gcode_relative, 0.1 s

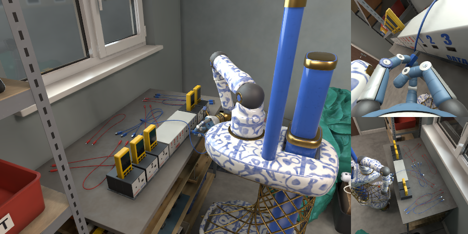R 332 -64 817, 46 88 -9, 23 -22 -95, 12, tips 0 -6 144, -18 -10 95, -4 16 146. Base. Camera -118 975 1501, 43 -77 -47, -88 -47 -4

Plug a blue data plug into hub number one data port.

G91 G1 X2.8 Y0.4 Z-1.1 A0.1 B0.2 C-0.2 S10.4
